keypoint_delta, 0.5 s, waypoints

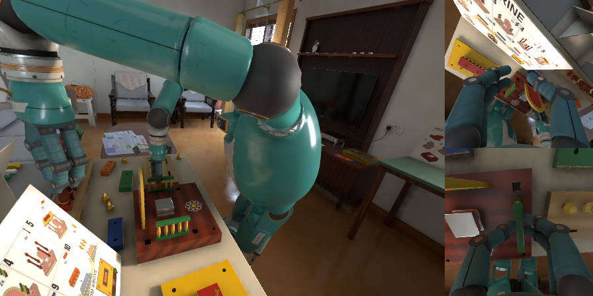R -196 430 674, -2 100 3, -38 -3 92, 8, tips 0 -12 145, 12 13 146, -12 14 146. L -238 195 280, 0 100 -1, -88 0 48, 25, tips 0 22 146, 12 -20 147, -12 -21 147. Base. Camera 539, 5 38 92, 99 -12 0

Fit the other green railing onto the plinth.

R500501501498500505501500496t500499500i500501500m500501500 L496513528470500513531500487t500521500i500479500m500480500
